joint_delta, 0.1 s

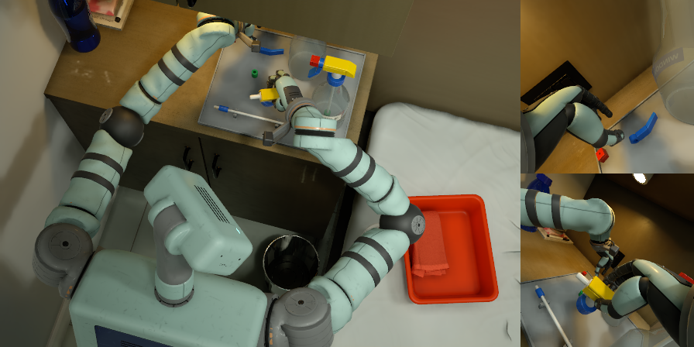R joints 82 50 -24 119 84 -98 78, 595 -66 937, 22 33 -92, 87 36 34, 18, tips 12 27 103, 19 58 105, 4 58 103. L joints 97 23 -27 59 60 -90 65, 782 25 861, 9 -22 -97, -99 4 -10, 15, tips 13 -18 104, 13 -57 105, 5 -36 62. Torso joints 70. Base. Camera 0 -189 2150, 33 8 -94, 26 -97 0

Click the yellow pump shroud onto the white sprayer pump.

R422548600550544566406485t503528487i498484495m500485494 L528460494433509470530501t499500500i499497500m500499501 B500500500
